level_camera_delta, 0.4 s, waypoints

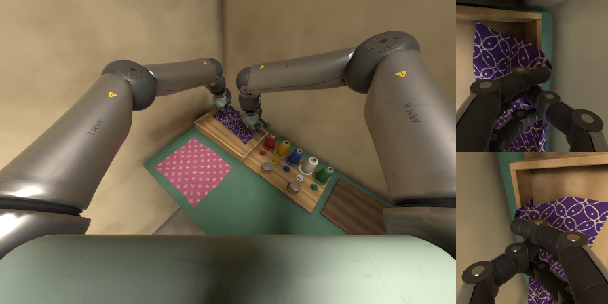R 127 545 537, 22 90 38, -63 43 -65, 0, tips 0 -1 143, 23 -11 142, 0 12 150, -23 -10 141. L -12 546 668, 16 88 45, 66 -44 61, 0, tips 0 2 143, 23 8 142, 0 -12 150, -23 8 142. Base. Head 0 56. Camera 1455, 0 83 56, 100 0 0

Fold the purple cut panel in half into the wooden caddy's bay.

R504470506500500500500t500516490i500499499m500479491r500499499 L505470505500500500501t500483489i500501500m500521491r500503499 B500500500
